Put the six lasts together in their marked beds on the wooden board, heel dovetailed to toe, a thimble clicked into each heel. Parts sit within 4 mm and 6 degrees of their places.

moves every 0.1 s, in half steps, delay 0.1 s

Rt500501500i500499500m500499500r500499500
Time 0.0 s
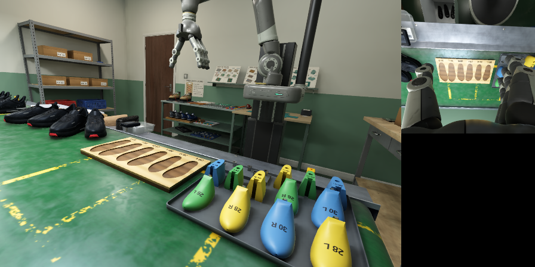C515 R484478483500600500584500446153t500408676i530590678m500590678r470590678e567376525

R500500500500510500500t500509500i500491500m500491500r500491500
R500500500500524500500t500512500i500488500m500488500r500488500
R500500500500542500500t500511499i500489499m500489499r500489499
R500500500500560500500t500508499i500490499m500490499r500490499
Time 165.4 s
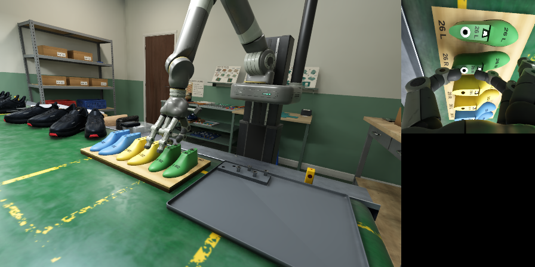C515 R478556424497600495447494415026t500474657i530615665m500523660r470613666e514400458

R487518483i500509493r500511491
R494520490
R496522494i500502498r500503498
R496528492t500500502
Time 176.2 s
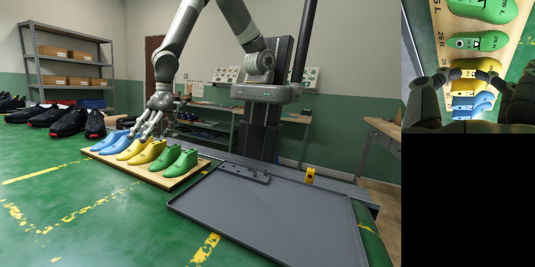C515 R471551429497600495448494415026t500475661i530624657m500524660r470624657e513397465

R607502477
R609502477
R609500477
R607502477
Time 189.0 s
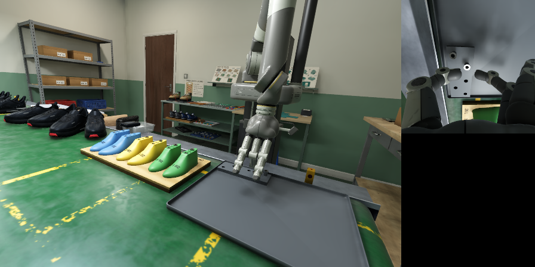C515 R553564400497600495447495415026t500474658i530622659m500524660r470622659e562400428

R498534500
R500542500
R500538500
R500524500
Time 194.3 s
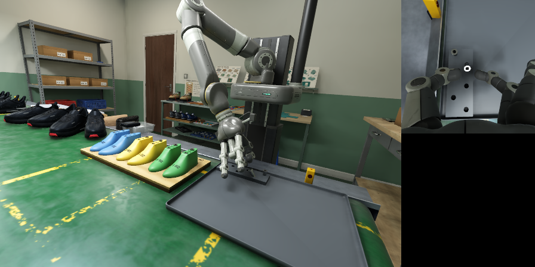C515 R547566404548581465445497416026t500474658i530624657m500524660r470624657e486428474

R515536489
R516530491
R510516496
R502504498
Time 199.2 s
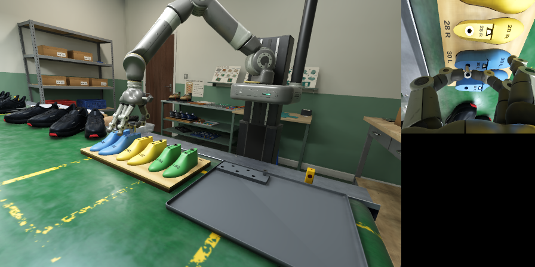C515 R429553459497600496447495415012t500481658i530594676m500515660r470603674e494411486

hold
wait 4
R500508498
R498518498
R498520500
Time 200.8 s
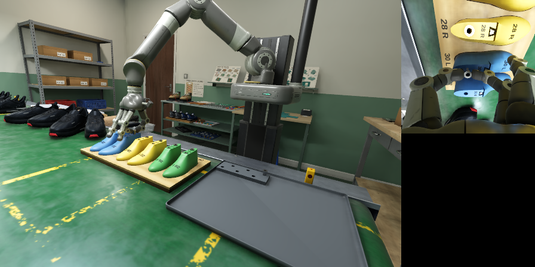C515 R428559459497600496447495415014t500479658i530594676m500516661r470602674e491415485

Rt500496500m500504500
Rt500494500i500509496m500507499r500506496
R496490494t500496500i500517491r500514491
R493484486t500498500i500520488m500504500r500517488
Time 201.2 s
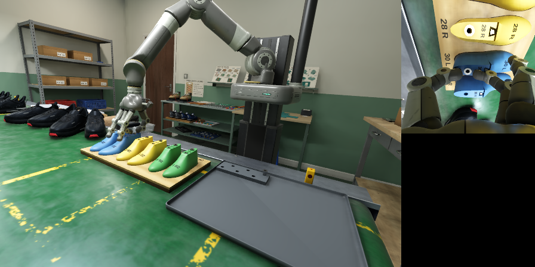C515 R428558459497600496447495415025t500474658i530601673m500522660r470607670e491415485

R489494477i500516490r500515489
R485508473i500515489r500510492
R487518481i500511492r500505495
R494520492i500507494r500503497
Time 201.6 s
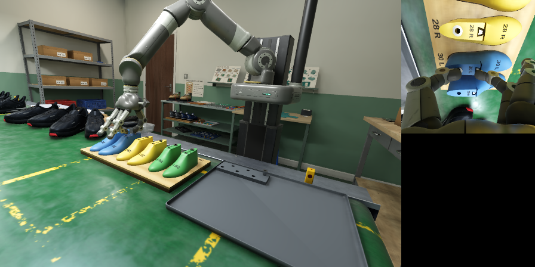C515 R425558454497600496447495415026t500474657i530621660m500524660r470622659e490417482

R500522494500498500500r500503497
R498528492i500501499r500503497
R496526492t500500503i500504497
hold
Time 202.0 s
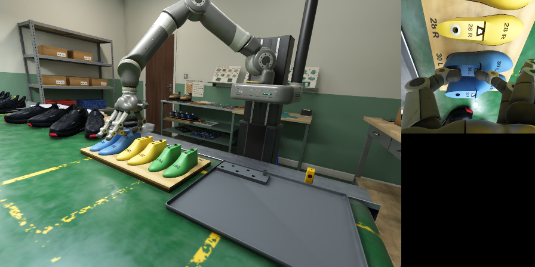C515 R425559454498600497447496415027t500474654i530622659m500524660r470620661e489419481

Rt500500505i500502498r500503497
Rt500501506r500503497
R498520492
R498506492t500501507r500503497
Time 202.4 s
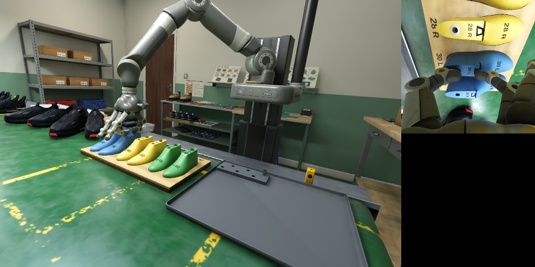C515 R425559454498600498447497415027t500474656i530625657m500524660r470618663e489419481

R502488492r500507494
R523468487t500501505r500507494
R549452482t500501501
R575460474t500500498
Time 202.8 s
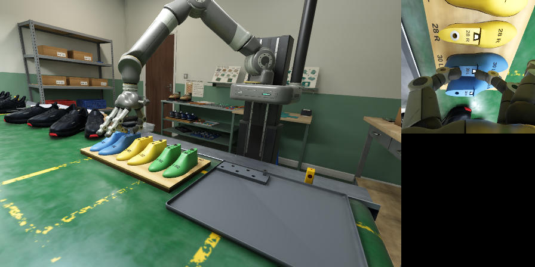C515 R430552451497600496448495415027t500474662i530624657m500524660r470624658e494411481

R592486467t500500496
R598502463
R600502465
R600500467
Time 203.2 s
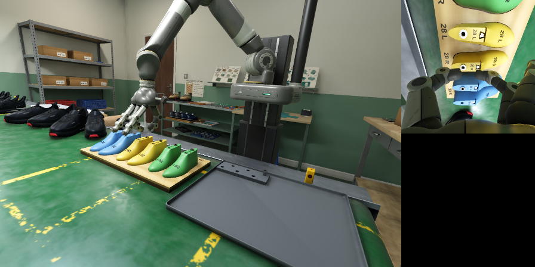C515 R451551444497600496448495415026t500474658i530624657m500524660r470625657e504402476

R600500465
R598500465
R598500465
R600500465
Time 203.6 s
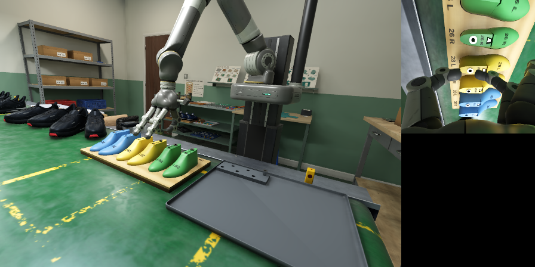C515 R473551436497600496448495415027t500474658i530624657m500524660r470625657e514396469

R598502465
R598502465
R600500465
R600500465
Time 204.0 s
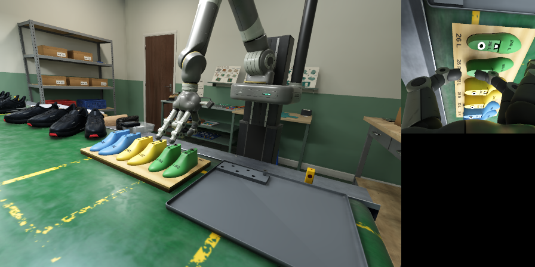C515 R495551428497600496448495415027t500474658i530624657m500524660r470625657e525391460

R598500465
R598502465
R598502465
R598500465
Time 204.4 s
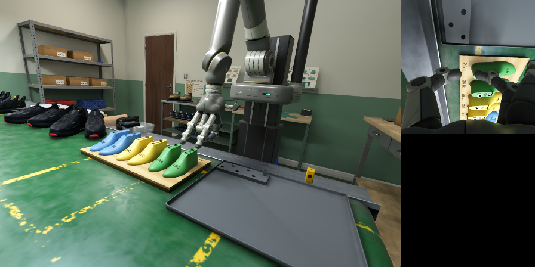C515 R517551420497600496448495415027t500474658i530624657m500524660r470625657e537389452

R598500465
R600502465
R598506467
R596518465
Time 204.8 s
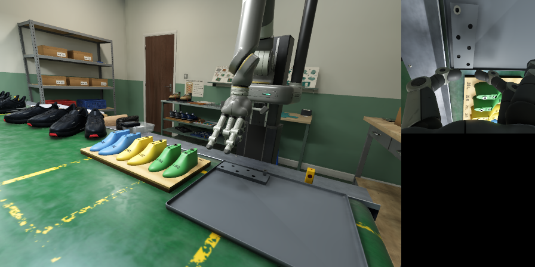C515 R539552413497600496447495415027t500474658i530624657m500524660r470625657e552389444

R592530467
R587542470
R577548472
R557540479
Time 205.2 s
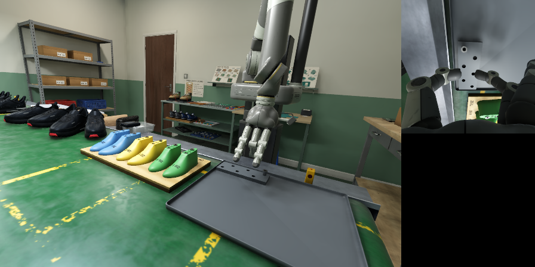C515 R558560406497600496448495415027t500474658i530624657m500524660r470625657e566395432

R537526488
R518512495
hold
R500500500
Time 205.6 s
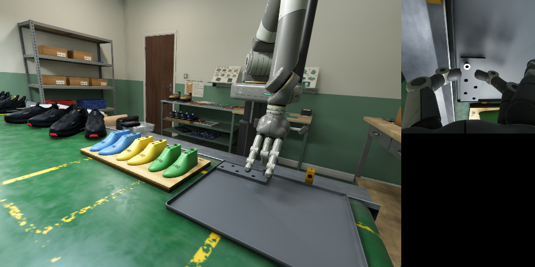C515 R563564404497600496448495415027t500474658i530624657m500524660r470625657e569398429

hold
hold
R498518500
R498536500
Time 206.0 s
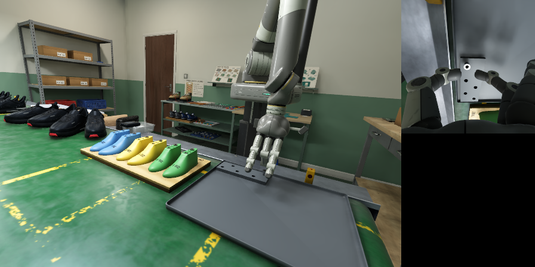C515 R563565404497600496448495415027t500474658i530624657m500524660r470625657e569400427

R498542500
R500538502
R500524502
hold
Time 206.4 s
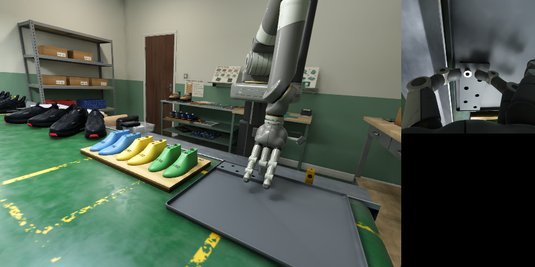C515 R563573404497600496448495415027t500474658i530624657m500524660r470625657e568406421

hold
hold
Rt500505500m500495500
hold
Rm500495500
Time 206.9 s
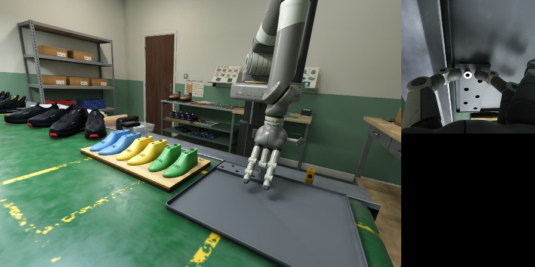C515 R563573404497600496448495415021t500477658i530624657m500521660r470625657e568406421

Rt500504500m500495500
Rm500496500
Rt500503500
Rt500501498i500499501m500495497
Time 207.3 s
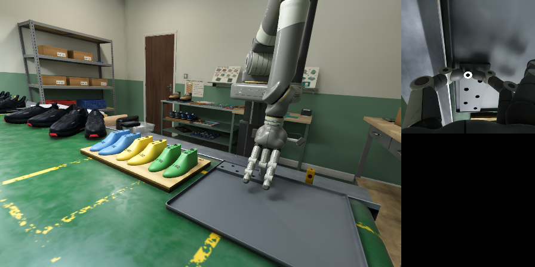C515 R563573404497600496448495415015t500480658i530624657m500517661r470625657e568406421

Rt500507495i500494505m500486492r500496503
Rt500512492i500493506m500478486r500492507
Rt500511493i500493506m500481489r500492507
R500492500t500511495i500492506m500482491r500492506
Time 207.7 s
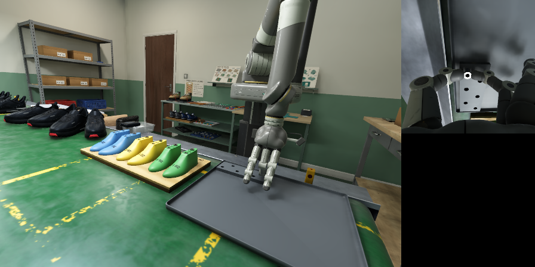C515 R563573404497600496448495415011t500481656i530618662m500515659r470619662e568406421

R500480500t500510496i500492506m500484492r500492506
R500458500t500509496i500492506m500485492r500492505
R498434500t500508496i500492505m500486493r500492505
R488418505t500507497i500492505m500488494r500492505
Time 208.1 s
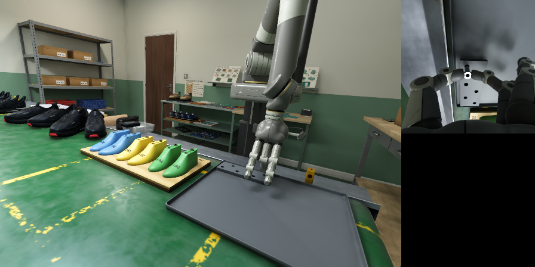C515 R563564404497600496448495415011t500481657i530610669m500515659r470609669e569399428

R473414511t500506497m500489495r500492505
R447434523t500505498i500494503m500490495r500493504
R420470536i500495503m500491496
R404494543i500495502
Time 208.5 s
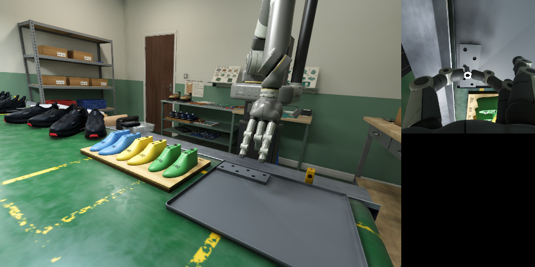C515 R552551409497600495448495415012t500480657i530602673m500515660r470601674e562388443

R398500541t500504498i500496502m500492496r500497501
R400500543
R400500545i500496501r500497501
R400502545i500497501m500493496r500497501
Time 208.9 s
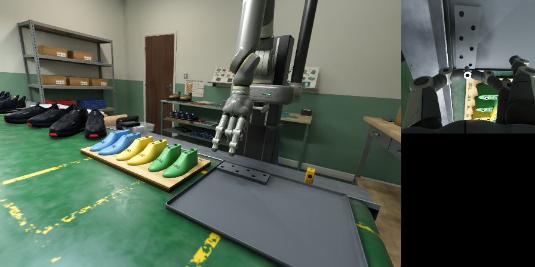C515 R530551419498600496448495415012t500480657i530597675m500515660r470597675e545388449

R400502543i500497501r500497501
R400500543
R400498543
R400500545t500505498m500491496
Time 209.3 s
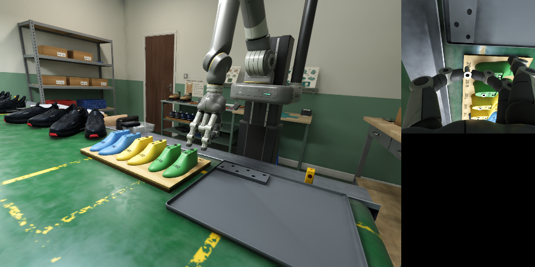C515 R508551428498600496448495415012t500480657i530595676m500515660r470595676e531389458

R400500543
R400500543e442514549
R400500543e444516551
R400500543e452518544
